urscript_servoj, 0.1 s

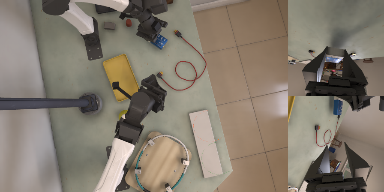R joints 57 -19 135 7 107 80, 278 20 159, 68 52 -52, 17 58 80, 49. L joints 5 -11 133 36 71 -39, 324 246 45, 32 -36 -88, 74 67 0, 49. Camera 214 -108 976, 3 10 -100, 98 -21 1
servoj([0.9915, -0.3276, 2.3558, 0.1146, 1.8638, 1.3901]) # right
rq_move(88) # right
servoj([0.0942, -0.1980, 2.3298, 0.6233, 1.2410, -0.6771]) # left
rq_move(87) # left

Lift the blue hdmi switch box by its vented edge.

servoj([0.1204, -0.2109, 2.2435, 0.6897, 1.1878, -0.6310]) # left
rq_move(122) # left
